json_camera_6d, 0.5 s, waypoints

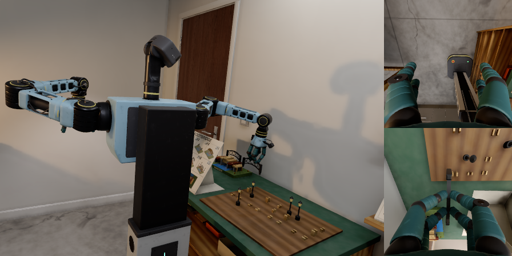R 335 169 1399, -16 95 28, -83 2 -56, 1, tips 19 -7 131, 19 10 130, -19 9 131, -19 -8 131. L -560 6 1288, -9 98 18, 85 -1 52, 112, tips 19 66 131, 19 -66 131, -19 -66 131, -19 66 131. Base. Camera 567, 9 -98 -18
{"right": {"position": [0.335, 0.169, 1.399], "rotation": [0.533, 0.322, -0.783, -0.831, 0.022, -0.557], "gripper": 0.001, "thumb": [0.019, -0.007, 0.131], "index": [0.019, 0.010, 0.130], "middle": [-0.019, 0.009, 0.131], "ring": [-0.019, -0.008, 0.131]}, "left": {"position": [-0.560, 0.006, 1.288], "rotation": [-0.513, -0.200, 0.835, 0.854, -0.015, 0.521], "gripper": 0.112, "thumb": [0.019, 0.066, 0.131], "index": [0.019, -0.066, 0.131], "middle": [-0.019, -0.066, 0.131], "ring": [-0.019, 0.066, 0.131]}, "base": [0.000, 0.000, 0.000]}

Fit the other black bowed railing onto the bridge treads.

{"right": {"position": [0.262, 0.116, 1.593], "rotation": [0.531, 0.328, -0.782, -0.830, 0.012, -0.558], "gripper": 0.000, "thumb": [0.019, 0.009, 0.123], "index": [0.019, -0.012, 0.118], "middle": [-0.019, -0.017, 0.117], "ring": [-0.019, 0.014, 0.118]}, "left": {"position": [-0.560, 0.006, 1.288], "rotation": [-0.513, -0.200, 0.835, 0.854, -0.016, 0.521], "gripper": 0.112, "thumb": [0.019, 0.066, 0.131], "index": [0.019, -0.066, 0.131], "middle": [-0.019, -0.066, 0.131], "ring": [-0.019, 0.066, 0.131]}, "base": [0.000, 0.000, 0.000]}
